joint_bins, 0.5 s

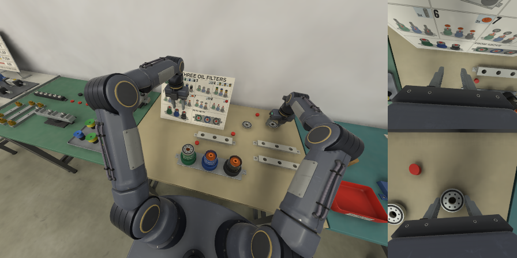R joints 10 58 3 43 -21 65 -10, 696 -321 21, 21 2 -98, 10 -100 0, 59. L joints -7 35 -5 67 -18 80 6, 561 240 152, 0 0 -100, 0 -100 0, 42. Torso joints 462. Base. Camera 49 19 621, 62 16 -77, 25 -97 0

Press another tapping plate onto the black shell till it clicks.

108 68 123 219 124 105 159 110 128 128 128 128 128 128 128 96 128 128 128 128
